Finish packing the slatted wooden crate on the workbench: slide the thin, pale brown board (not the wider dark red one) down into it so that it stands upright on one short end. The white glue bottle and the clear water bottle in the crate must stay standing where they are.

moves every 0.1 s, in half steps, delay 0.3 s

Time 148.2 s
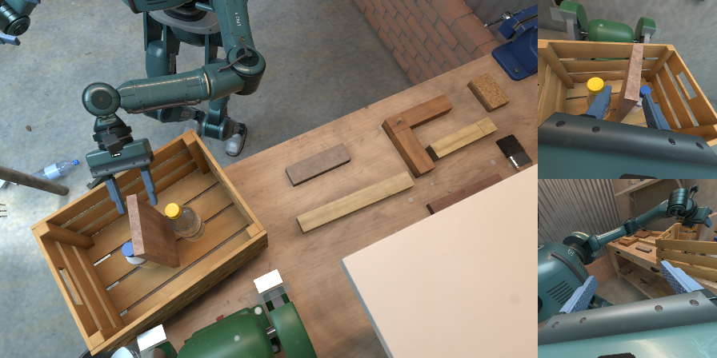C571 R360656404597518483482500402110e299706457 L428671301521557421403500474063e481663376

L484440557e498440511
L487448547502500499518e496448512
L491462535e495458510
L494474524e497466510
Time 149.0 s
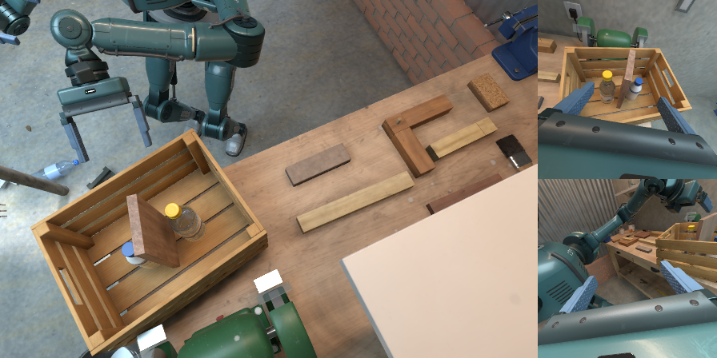C571 R360656404597518483482500402110e299706457 L423651321521557421403500474110e481644380

hold
hold
hold
hold
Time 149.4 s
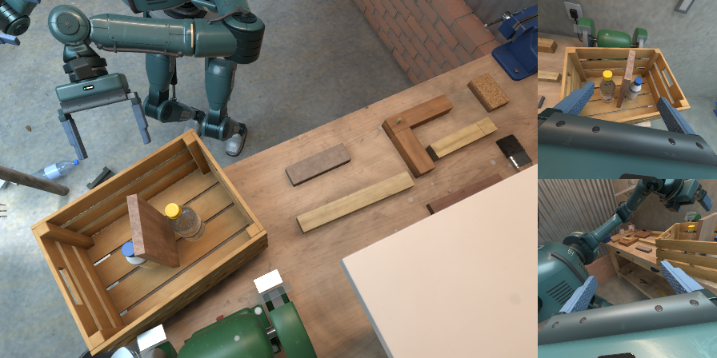C571 R360656404597518483482500402110e299706457 L423651321521557421403500474110e481643380

hold
hold
hold
hold
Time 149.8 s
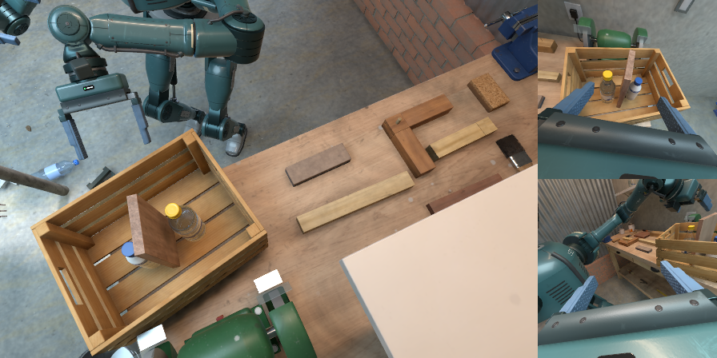C571 R360656404597518483482500402110e299706457 L423651321521557421403500474110e481643380

hold
hold
hold
hold
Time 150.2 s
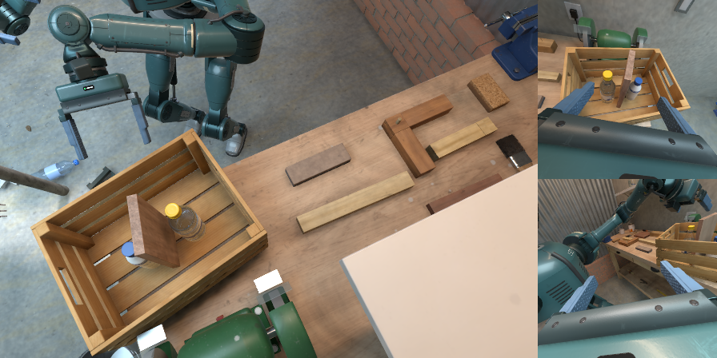C571 R360656404597518483482500402110e299706457 L423651321521557421403500474110e481643380

done
